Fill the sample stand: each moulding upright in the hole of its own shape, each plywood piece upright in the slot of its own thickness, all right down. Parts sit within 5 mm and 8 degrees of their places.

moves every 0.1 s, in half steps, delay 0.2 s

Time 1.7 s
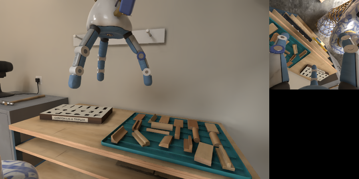C509 R481508320500600500400500505142t500418647i571541647m429541647e414452275

hold
R500494500
R500482500e500482500
R500466500e500464500
R500454500e500454500
R500446500e501456502
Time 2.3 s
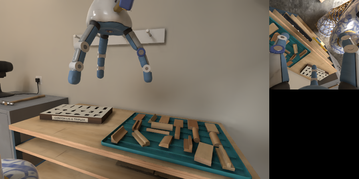C509 R481505320500600500400500505142t500418647i571541647m429541647e414451275

R500448500e501458502
R500458500e500458500
R500460500e500458500
R500460500e500458500
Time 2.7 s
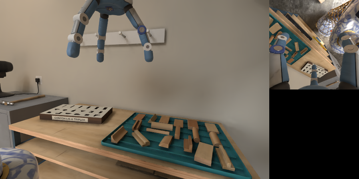C509 R481494320500600500400500505142t500418647i571541647m429541647e414441275

R500466500e500458500
R500480500e499466498
hold
hold
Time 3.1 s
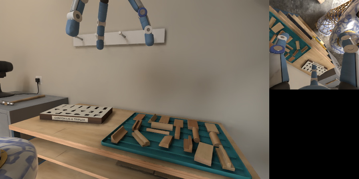C509 R481486320500600500400500505142t500418647i571541647m429541647e414431275

hold
hold
hold
R505512513502514499500t500505500i495497500m505497500
R510526526504530499500t500511500i491495500m509495500
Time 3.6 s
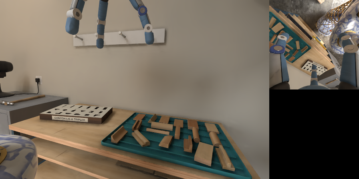C509 R481486320500600500400500505142t500418647i571541647m429541647e414430275

R513536538506546500500t500512500i490494500m510494500
R513540542509556501500t500510500i491495500m509495500
R514540540509564501500t500507500i491495500m509495500
R513538538509566501500t500505500i491495500m509495500
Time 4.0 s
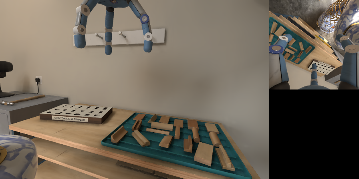C509 R484492326501600503405500530125t500429647i561535647m439535647e414428283

R512536536512566502500t500505500i491495500m509495500
R511534532512566502500t500506500i491495500m509495500
R510532530510566504500t500507500i491494500m509495500
R511530532510566504500t500508500i491494500m509494500
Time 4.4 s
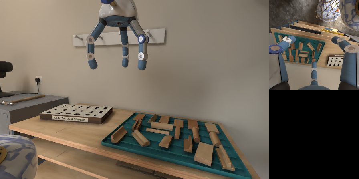C509 R486500333502600508425496566107t500436647i552530647m448530647e414426290

R513530532513566506500t500508500i490494500m510494500
R509530529514566507500t500508500i496498500m504498500
R509530529513566510500t500508500i496498500m504498500
R510530530513566510500t500508500i497499500m503498500
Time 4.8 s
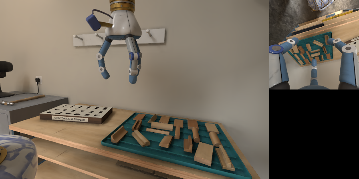C509 R488506340504599515466487593085t500445647i542524647m458524647e414425297

R512530530513564510500t500500499i498499499m502499499
R509530529513564512500t500507498i488493497m512493497
R509530529514564514500t500502500i499499500m501499500
R511530532514564514500t500506500i494497499m506497499
